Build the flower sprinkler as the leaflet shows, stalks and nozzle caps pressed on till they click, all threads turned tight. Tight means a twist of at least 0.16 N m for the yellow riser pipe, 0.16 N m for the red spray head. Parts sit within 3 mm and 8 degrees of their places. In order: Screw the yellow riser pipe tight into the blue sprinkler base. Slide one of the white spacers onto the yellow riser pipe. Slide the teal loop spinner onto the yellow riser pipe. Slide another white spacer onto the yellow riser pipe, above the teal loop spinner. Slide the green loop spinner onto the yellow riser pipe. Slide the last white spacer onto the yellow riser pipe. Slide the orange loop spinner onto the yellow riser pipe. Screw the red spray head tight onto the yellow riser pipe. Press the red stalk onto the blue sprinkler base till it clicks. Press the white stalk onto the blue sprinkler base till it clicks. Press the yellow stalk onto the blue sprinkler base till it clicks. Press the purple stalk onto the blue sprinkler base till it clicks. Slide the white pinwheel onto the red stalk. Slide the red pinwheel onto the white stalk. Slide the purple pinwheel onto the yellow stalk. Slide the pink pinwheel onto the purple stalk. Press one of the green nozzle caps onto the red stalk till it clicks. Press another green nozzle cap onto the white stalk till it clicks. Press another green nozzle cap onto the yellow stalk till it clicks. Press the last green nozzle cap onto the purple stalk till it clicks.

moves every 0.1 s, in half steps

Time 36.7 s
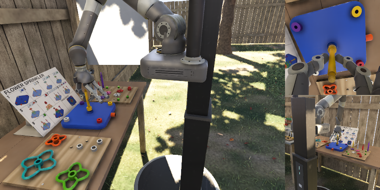C525 R414611481500600500589500454014t500479676i530625657m500516678r470624657e467460501

R500502500500590500500t500518493i500496503m500478489r500494505
R499500498500608500500t500528487i500493506m500464479r500493506
R499500498500614500500t500529485i500493506m500460476r500492506
R498498499500614500500i500492506r500492506
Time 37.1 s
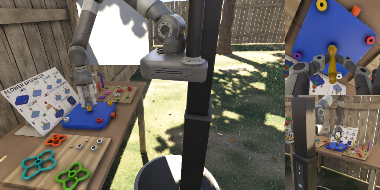C525 R414611481500600500525500403009t500483675i530618663m500515677r470617663e465458494

R498498499500614500500i500492506r500492506
R498498499502616501500i500492506r500492505
R498498501502616501500i500492505r500492505
R498498501500614500500i500492505r500492505
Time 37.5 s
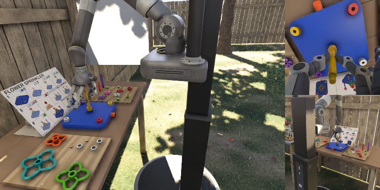C525 R414611480500600500440500420009t500483675i530608670m500515677r470607670e462456484

R497498503500614500500r500492505
R497498503500614500500i500494503r500492504e492496448
R497498503501614498500i500495503r500493504
R498498506502616499500i500495502r500494503
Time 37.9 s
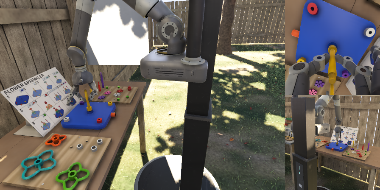C525 R414611480500600499400500496009t500483675i530601674m500515677r470598675e460455474

R500498506502616501500i500496502
R500498506500614500500
R502498507500614500500i500496502
R503498505501616498500
